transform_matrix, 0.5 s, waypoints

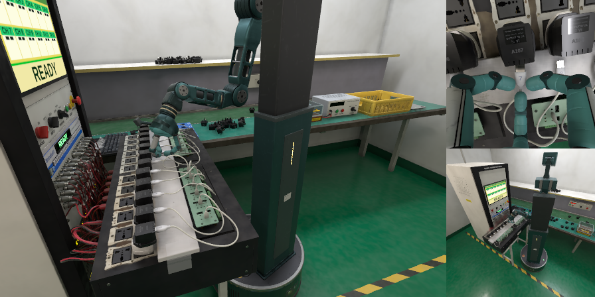R 87 439 157, 14 17 -98, 51 -85 -7, 16, tips 0 -17 137, 15 9 137, -13 7 135. Base. Camera -684 745 540, 72 -56 -41, -62 -79 -2
matrix: 0.846 0.515 0.139 0.087 0.493 -0.854 0.166 0.439 0.204 -0.072 -0.976 0.157; gripper: 0.016; thumb: 0.000 -0.017 0.137; index: 0.015 0.009 0.137; middle: -0.013 0.007 0.135
base: 0.000 0.000 0.000

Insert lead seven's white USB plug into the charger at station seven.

matrix: 0.840 0.529 0.122 0.086 0.515 -0.848 0.130 0.441 0.172 -0.046 -0.984 0.157; gripper: 0.014; thumb: 0.000 -0.016 0.136; index: 0.013 0.008 0.136; middle: -0.013 0.008 0.136
